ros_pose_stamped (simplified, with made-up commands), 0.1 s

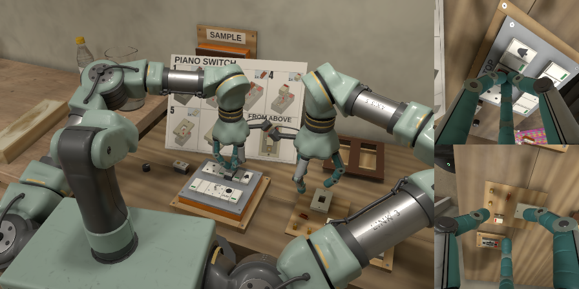R 378 -293 139, 0 0 -100, 86 -51 0, 56, tips 0 -36 146, 31 18 147, -31 18 146. L 460 -89 89, 0 0 -100, -67 -74 0, 2, tips 0 9 147, 7 -4 147, -8 -5 147. Base. Camera -273 -247 707, 78 21 -59, 23 -97 -4
right_pose: {position: {x: 0.3776, y: -0.2925, z: 0.1386}, orientation: {x: 0.870, y: 0.494, z: -0.001, w: 0.002}}
right_gripper: {position: 0.0559}
right_thumb: {thumb_x: 0.0000, thumb_y: -0.0361, thumb_z: 0.1465}
right_index: {index_x: 0.0308, index_y: 0.0179, index_z: 0.1465}
right_middle: {middle_x: -0.0313, middle_y: 0.0180, middle_z: 0.1464}
left_pose: {position: {x: 0.4596, y: -0.0888, z: 0.0892}, orientation: {x: -0.934, y: 0.357, z: -0.001, w: 0.002}}
left_gripper: {position: 0.0022}
left_thumb: {thumb_x: 0.0000, thumb_y: 0.0094, thumb_z: 0.1469}
left_index: {index_x: 0.0072, index_y: -0.0042, index_z: 0.1472}
left_middle: {middle_x: -0.0081, middle_y: -0.0050, middle_z: 0.1472}
base: {forward: 0.0000, left: 0.0000, turn_left: 0.000}

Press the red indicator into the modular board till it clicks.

right_thumb: {thumb_x: 0.0000, thumb_y: -0.0362, thumb_z: 0.1465}
right_index: {index_x: 0.0309, index_y: 0.0179, index_z: 0.1465}
right_middle: {middle_x: -0.0316, middle_y: 0.0175, middle_z: 0.1463}
left_pose: {position: {x: 0.4591, y: -0.0882, z: 0.0850}, orientation: {x: -0.934, y: 0.358, z: -0.001, w: 0.002}}
left_gripper: {position: 0.0000}
left_thumb: {thumb_x: 0.0000, thumb_y: 0.0055, thumb_z: 0.1459}
left_index: {index_x: 0.0029, index_y: -0.0013, index_z: 0.1458}
left_middle: {middle_x: -0.0032, middle_y: -0.0020, middle_z: 0.1458}
